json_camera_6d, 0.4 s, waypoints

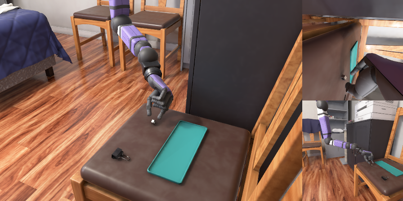R 14 47 852, -39 87 -31, 88 25 -39, 9, tips 15 28 122, 15 67 123, 7 37 87, -9 32 79, -18 32 70. Base. Camera 1002, 0 -85 -53
{"arm": {"position": [0.014, 0.047, 0.852], "rotation": [0.264, 0.427, 0.865, 0.884, 0.251, -0.394], "gripper": 0.009, "thumb": [0.015, 0.028, 0.122], "index": [0.015, 0.067, 0.123], "middle": [0.007, 0.037, 0.087], "ring": [-0.009, 0.032, 0.079], "little": [-0.018, 0.032, 0.070]}, "base": [0.000, 0.000, 0.000]}

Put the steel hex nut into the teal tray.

{"arm": {"position": [0.011, 0.067, 0.857], "rotation": [0.267, 0.431, 0.862, 0.878, 0.260, -0.401], "gripper": 0.009, "thumb": [0.015, 0.028, 0.122], "index": [0.015, 0.067, 0.123], "middle": [0.006, 0.036, 0.087], "ring": [-0.009, 0.031, 0.078], "little": [-0.018, 0.033, 0.071]}, "base": [0.000, 0.000, 0.000]}
